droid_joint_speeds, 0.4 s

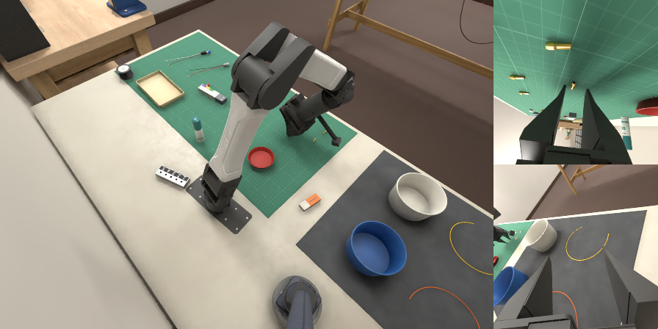R joints -58 -7 148 51 22 100, 302 -360 940, 75 55 -37, 44 -83 -35, 75. L joints 12 24 102 65 125 107, 394 289 836, -3 59 -81, -100 -2 2, 29. Camera -107 47 1453, 41 37 -83, 66 -75 0

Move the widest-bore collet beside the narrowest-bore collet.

[0.00, 0.00, 0.00, 0.00, 0.00, 0.00, 0.00, 0.07, -0.23, 0.00, -0.09, 0.03, -0.54, 0.76]
